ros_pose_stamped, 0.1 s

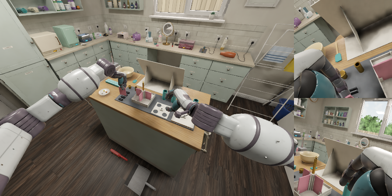R 570 -124 203, 43 37 -83, 90 -7 43, 50, tips 22 23 153, 30 93 155, 6 94 154. L 819 192 126, -2 0 -100, -97 26 2, 0, tips 22 -47 153, 30 -67 155, 6 -68 154. Base. Head 0 43. Camera 132 0 648, 73 0 -68, 0 -100 0
right_pose: {position: {x: 0.5703, y: -0.1235, z: 0.2026}, orientation: {x: 0.670, y: 0.682, z: 0.293, w: 0.024}}
right_gripper: {position: 0.0501}
right_thumb: {thumb_x: 0.0215, thumb_y: 0.0230, thumb_z: 0.1531}
right_index: {index_x: 0.0298, index_y: 0.0935, index_z: 0.1547}
right_middle: {middle_x: 0.0058, middle_y: 0.0936, middle_z: 0.1543}
left_pose: {position: {x: 0.8194, y: 0.1922, z: 0.1263}, orientation: {x: 0.609, y: -0.793, z: -0.005, w: 0.007}}
left_gripper: {position: 0.0000}
left_thumb: {thumb_x: 0.0216, thumb_y: -0.0473, thumb_z: 0.1527}
left_index: {index_x: 0.0303, index_y: -0.0666, index_z: 0.1545}
left_middle: {middle_x: 0.0064, middle_y: -0.0683, middle_z: 0.1539}
base: {forward: 0.0000, left: 0.0000, turn_left: 0.000}
head: {pan: 0.003, tilt: 0.750}

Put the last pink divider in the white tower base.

right_pose: {position: {x: 0.5702, y: -0.1236, z: 0.2024}, orientation: {x: 0.670, y: 0.682, z: 0.293, w: 0.024}}
right_gripper: {position: 0.0508}
right_thumb: {thumb_x: 0.0217, thumb_y: 0.0223, thumb_z: 0.1533}
right_index: {index_x: 0.0297, index_y: 0.0935, index_z: 0.1543}
right_middle: {middle_x: 0.0059, middle_y: 0.0931, middle_z: 0.1544}
left_pose: {position: {x: 0.8416, y: 0.1743, z: 0.1373}, orientation: {x: 0.675, y: -0.737, z: -0.005, w: 0.001}}
left_thumb: {thumb_x: 0.0224, thumb_y: -0.0572, thumb_z: 0.1496}
left_index: {index_x: 0.0297, index_y: -0.0590, index_z: 0.1517}
left_middle: {middle_x: 0.0066, middle_y: -0.0650, middle_z: 0.1522}
base: {forward: 0.0001, left: 0.0001, turn_left: 0.000}
